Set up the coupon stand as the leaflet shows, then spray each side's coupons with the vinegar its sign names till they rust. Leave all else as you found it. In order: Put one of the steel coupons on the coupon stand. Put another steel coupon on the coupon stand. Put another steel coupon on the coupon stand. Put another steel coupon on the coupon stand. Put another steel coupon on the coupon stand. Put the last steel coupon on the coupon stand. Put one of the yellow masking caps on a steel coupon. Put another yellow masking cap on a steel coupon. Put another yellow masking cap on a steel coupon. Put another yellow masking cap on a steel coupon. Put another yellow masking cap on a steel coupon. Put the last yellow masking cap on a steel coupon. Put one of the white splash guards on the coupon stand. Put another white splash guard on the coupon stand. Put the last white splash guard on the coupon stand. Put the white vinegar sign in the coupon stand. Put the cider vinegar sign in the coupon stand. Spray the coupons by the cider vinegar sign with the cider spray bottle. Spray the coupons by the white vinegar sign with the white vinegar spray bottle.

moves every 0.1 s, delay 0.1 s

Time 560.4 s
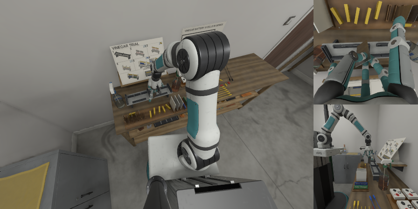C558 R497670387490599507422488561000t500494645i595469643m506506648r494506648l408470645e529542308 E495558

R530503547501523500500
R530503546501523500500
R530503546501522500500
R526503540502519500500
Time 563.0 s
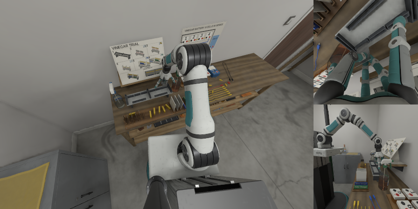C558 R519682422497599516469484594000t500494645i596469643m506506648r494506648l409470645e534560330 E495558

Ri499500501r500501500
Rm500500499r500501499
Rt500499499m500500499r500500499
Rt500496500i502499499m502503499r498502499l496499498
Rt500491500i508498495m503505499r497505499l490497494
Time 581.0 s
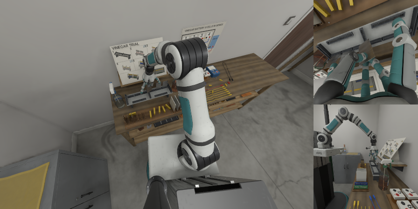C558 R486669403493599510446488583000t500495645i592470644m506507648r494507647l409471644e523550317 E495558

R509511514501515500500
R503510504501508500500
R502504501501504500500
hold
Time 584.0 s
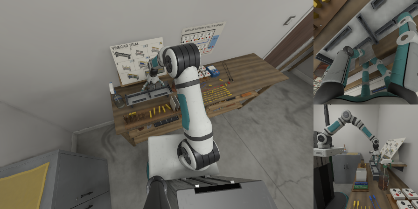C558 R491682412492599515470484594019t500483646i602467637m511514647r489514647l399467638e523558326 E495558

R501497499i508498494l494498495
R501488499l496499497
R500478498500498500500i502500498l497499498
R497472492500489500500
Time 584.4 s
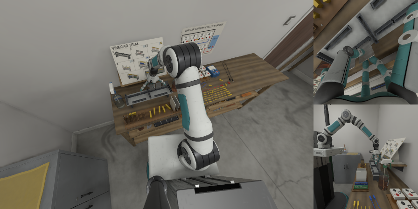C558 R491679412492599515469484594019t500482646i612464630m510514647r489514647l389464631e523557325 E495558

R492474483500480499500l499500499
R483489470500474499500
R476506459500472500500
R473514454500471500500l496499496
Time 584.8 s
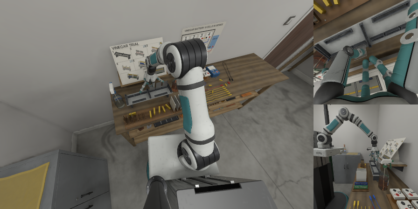C558 R485672403489599512442484580019t500482646i613464629m510514647r489514647l390465632e523551319 E495558

R473514454500471500500l496498496
R473513454500471500500
R473514454500471500500l496499496
R473514454500471500500l497499497
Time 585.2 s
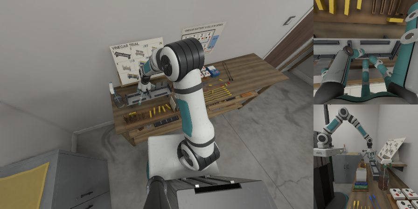C558 R473679383485599507414484548019t500482646i613464629m510514647r489514647l389464631e519548313 E495558

R473514454500471500500
R473514454500471500500
R473514454500471500500
R473513454500472500500
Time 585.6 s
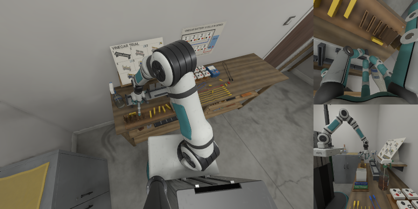C558 R461685364485599500401485507019t500482646i613464629m510514647r489514647l388464630e513548309 E495558

R474512457500473500500
R480510467500479501500
R487507478500486501500
R494503488500493500500
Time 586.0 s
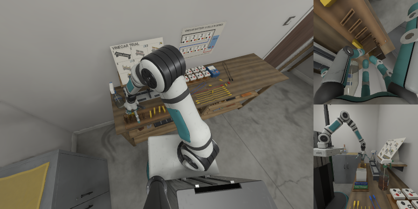C558 R451691348485599495405485473019t500482646i613464629m510514647r489514647l388464630e506549305 E495558

R498500494500497500500
hold
hold
hold
R501505498
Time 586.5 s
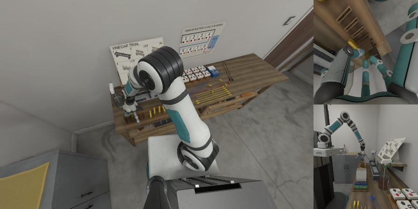C558 R449691346486599495406485468019t500482646i613464629m510514647r489514647l388464630e504550304 E495558

R501511498
R501515498
R501515499
R501514499500499500500
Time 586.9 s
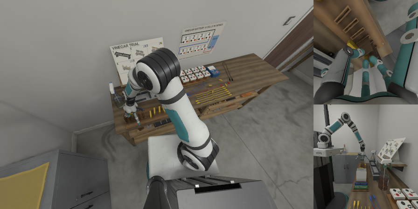C558 R449696345486599495406485468019t500482646i613464629m510514647r489514647l388464630e502552306 E495558

R501511499
R501506499
hold
hold
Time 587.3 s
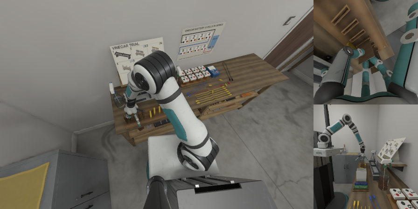C558 R449701345486599494407485467019t500482646i613464629m510514647r489514647l388464630e500555308 E495558

hold
Rt500503500m498497500r503496499l499500499
Rt500504500m497496500r504495499
Rt500504500m497496500
Rt500505500m497496500r503496500
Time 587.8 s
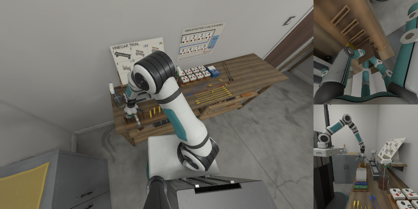C558 R449701345486599494407485467015t500484646i613464629m509513647r491512647l389464631e500555308 E495558

Rt500504500m497496500r503496500
Rt500505500m497495500r503496500
Rt500505500m496495500r504495501
Rt500505500m495494501r505495502
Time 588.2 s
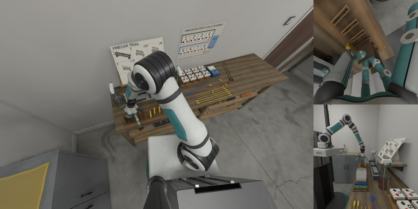C558 R449701345486599494407485468006t500489646i613464629m507509647r493508647l389464631e500555308 E495558

Rt500502500
Rt500504497i498500502m494494495r505495494l499499499
R502497499t500509493i496501504m492491490r508491489l502500501
R503492500t500513491i494502505m490489488r510490488l505501504
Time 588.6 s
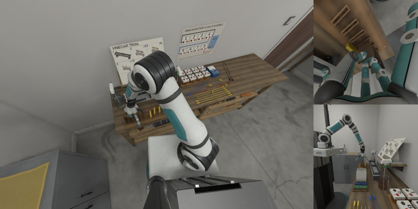C558 R449701345486599494407485468001t500492647i613464629m506506650r494505651l390464631e500555308 E495558

R503483500500502500500t500512493i494502505l506502505
R503474500500504500500t500510494i494502505r510489491l506502505
R502465502501511499500i494502505l506502505
R504457507500522498500i494502504l506502504
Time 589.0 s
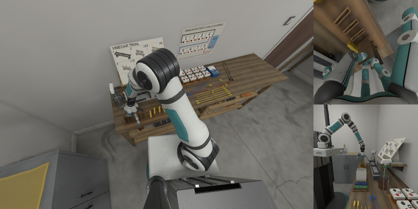C558 R450694345486599495406485470000t500494645i606466635m506506648r494506648l395466636e503551305 E495558

R508460520500530498500i494502504l505502504
R514472537500532499500i493502504l503501502
R518483548500532500500i493502504l503501502
R519487552500532500500i493502504l500501500
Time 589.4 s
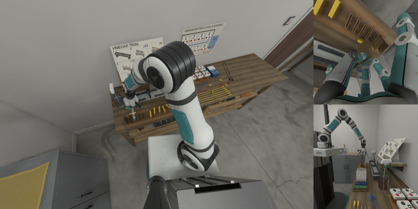C558 R453679355487599500401487508000t500494645i599468640m506506648r494506648l400467640e510545302 E495558

R518487551501531500500i493502504l498500499
R519487550501531499500
R519487550501531499500
R519488551501531500500
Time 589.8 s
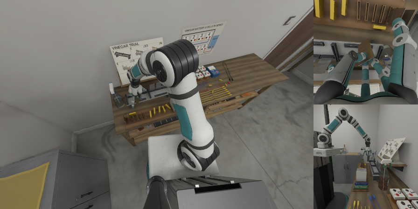C558 R460675374488599506413487547000t500494645i592470644m506506648r494506648l403469642e514547308 E495558

R518488551501531500500
R518489550501532500500
R515496539501528500500
R509506521502520500500
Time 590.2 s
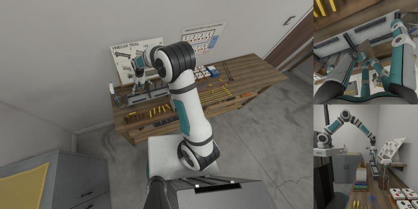C558 R469670399493599511448487585000t500494645i590471645m506506648r494506648l401468641e515553317 E495558

R504509507502513500500
R501506501501506500500
R501502500501502500500
hold
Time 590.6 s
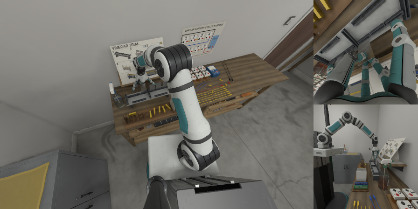C558 R471673405496599513468486594000t500494645i590471645m506506648r494506648l401468641e514556320 E495558

hold
hold
R501502499501500502500
R501506499501500503500i499500500m489489490
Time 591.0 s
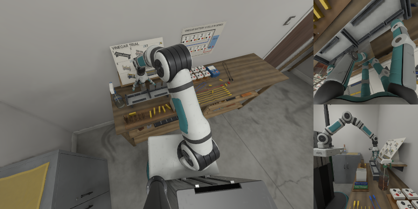C558 R471673405496599514468486594000t500494645i590471645m506506648r494506648l401468641e514556320 E495558

R501508499
R501509499501500501500
R501510499501500501500
R501511498
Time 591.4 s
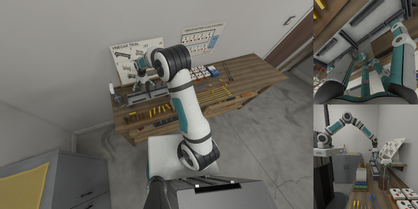C558 R471677405494599515469484594000t500494645i589471645m506506647r494506648l401468641e514557321 E495558

R501511499
R501509499
R501505499
R501502499
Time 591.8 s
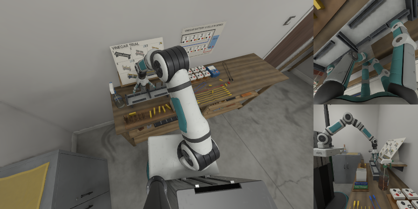C558 R471682405493599515469483594000t500494645i589471645m506506647r494506648l401468641e514559323 E495558

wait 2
Rt500507496m492491493r507492494
Rt500502499m497497498r502497498
Rt500499500m500501500r500501500
hold
Rm500500499r500500499
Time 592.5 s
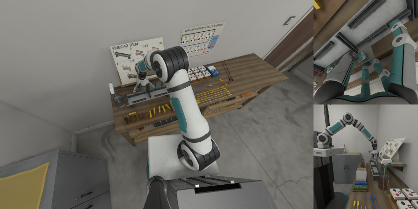C558 R471682405493599516469483593001t500493645i589471645m506507648r493507648l401468641e513559323 E495558

Rt500499500m500500499r500500499
Rt500497499m501502499r499502499
Rt500491500i508498496m503505499r496506499l496498497
Rt500489500i515495491m504506499r496507499l494498496
Rt500492502i516495490m503505500l490496491
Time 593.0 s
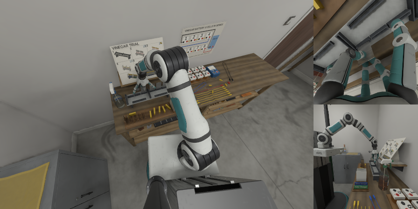C558 R471683405493599515469483593010t500487645i592470643m508510647r491510647l399467639e513559323 E495558

Rt500497501i515495490r499503500l492497493
Rt500500501i511497492l494498495
R501497499i507498494
R501489499
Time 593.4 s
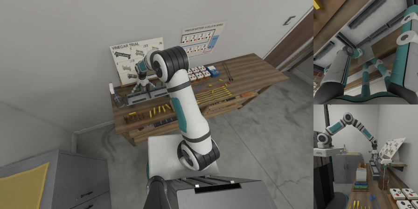C558 R471682405493599515469483593020t500482646i610464631m511514647r489515647l394465635e513559323 E495558

R501478499500498500500l496499497
R501466499499492499500l496499497
R500460496499484499500i502499498l496499496
R493469482499477499500l497499497
